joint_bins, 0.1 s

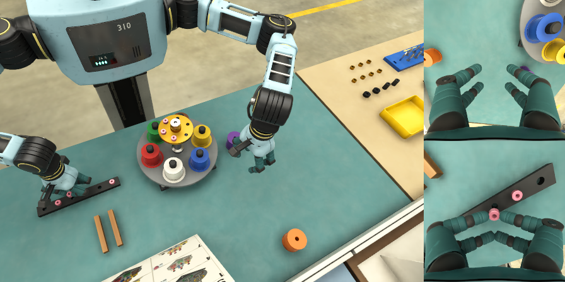R joints 84 76 -108 133 -107 74 0, 335 -258 28, 0 0 -100, -50 -87 0, 13, tips 19 -15 109, 19 15 109, -19 7 108, -19 -7 108. L joints 89 46 -81 89 -91 98 -127, 521 227 179, 0 0 -100, -98 -18 0, 40, tips 19 28 131, 19 -29 131, -19 -28 131, -19 28 131. Torso joints 729. Base. Camera 751 -51 783, -45 29 -84, 44 89 7

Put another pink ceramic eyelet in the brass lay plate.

133 119 132 133 134 134 140 25 128 128 128 128 128 128 128 128 128 128 128 128 128 128 128 128 128 128 128 91 128 128 128 128 128 128 128 128 128 128 128 128 128 128 128 128
